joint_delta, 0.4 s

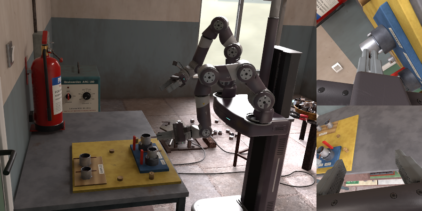R joints 32 -7 29 141 -56 -47 -152, 402 -242 232, 83 20 -52, 13 -98 -17, 94. L joints -15 38 49 103 3 -89 -133, 513 81 88, 96 -20 -19, 1 71 -71, 4. Torso joints 622. Base. Camera 920 1513 760, -25 -91 -33, -97 25 5

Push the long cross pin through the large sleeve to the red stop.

L506507489486494518498496 B500500500
